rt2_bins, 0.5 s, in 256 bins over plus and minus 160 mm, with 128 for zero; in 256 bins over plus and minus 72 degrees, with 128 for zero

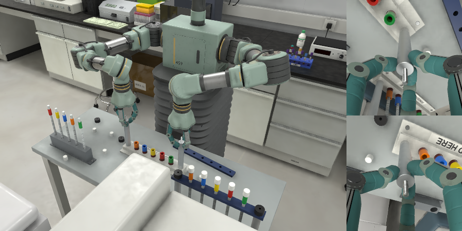R 469 -82 149, 1 0 -100, 16 99 0, 14, tips 0 -14 145, 17 2 145, -8 11 145. L 467 173 148, 0 0 -100, -99 16 0, 15, tips 0 14 145, 4 -14 144, -18 0 145. Base. Camera 1181 557 831, -71 -42 -57, -51 86 1

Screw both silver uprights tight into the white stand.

0 128 128 128 128 128 128 168 129 128 128 128 128 126 128 128 129 128 128 128 128 128 128 239 130 175 160 162 104 171 90 112 172 128 128 128
